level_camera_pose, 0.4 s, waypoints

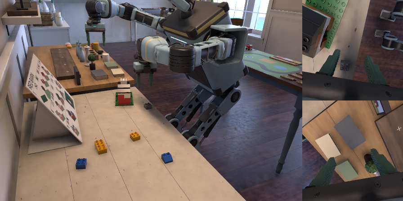R -323 318 1415, 0 100 -1, -100 0 -10, 77. L -22 464 1138, 0 100 1, 94 0 35, 54. Base. Camera 561, 1 44 90, 100 -3 0
R419579604500600499400500490077 L495616535500600501594500535054 B500500500

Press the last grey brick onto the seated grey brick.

L500626516500600500589500545054
